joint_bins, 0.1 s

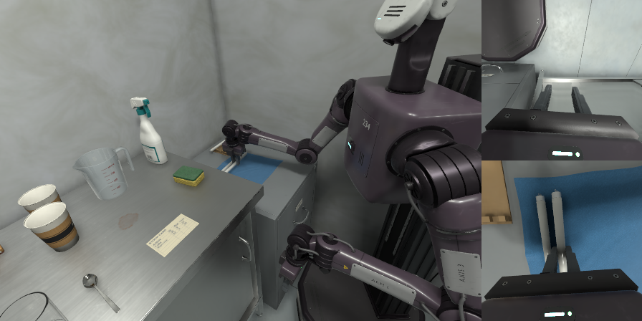R joints 23 15 14 81 0 -104 -80, 537 -439 733, -1 -14 -99, -88 48 -6, 15. L joints -18 23 -31 118 6 -85 -2, 331 139 620, 17 7 -98, 53 83 15, 40. Torso joints 615. Base. Camera 397 580 1401, 9 -84 -54, -99 -5 -9

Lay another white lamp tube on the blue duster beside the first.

128 127 128 127 128 129 128 70 128 128 128 128 128 128 128 92 128 128 128 128
